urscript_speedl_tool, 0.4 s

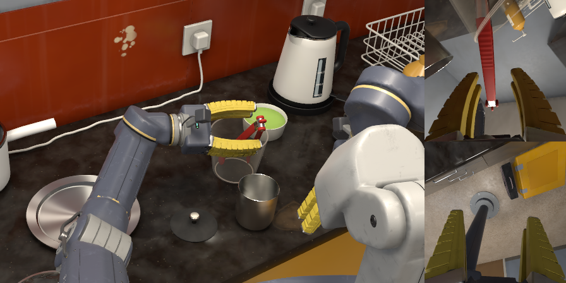R 284 772 815, 0 100 0, 99 0 13, 110. L 162 861 1178, 97 6 22, -16 -51 84, 63. Camera 1047, 5 61 79, 100 -9 0

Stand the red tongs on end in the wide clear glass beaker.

speedl(in_tool([0.000, 0.000, 0.000, 0.00, 0.00, 0.00]), a=5) # right
rq_move(0) # right
speedl(in_tool([-0.023, 0.013, -0.128, 0.00, 0.01, -0.02]), a=5) # left
rq_move(90) # left
